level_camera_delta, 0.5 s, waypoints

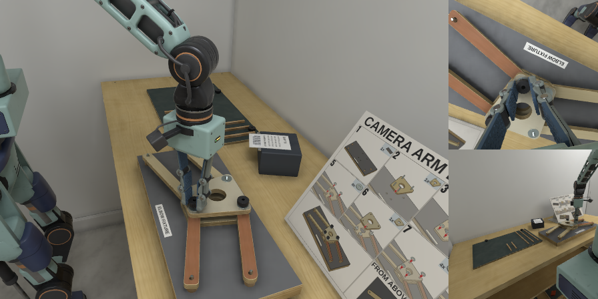R -39 439 510, 0 100 0, -88 0 48, 23. Base. Camera 541, 3 53 85, 100 -5 0

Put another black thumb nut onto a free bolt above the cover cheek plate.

R500502500500619501492 B500500500
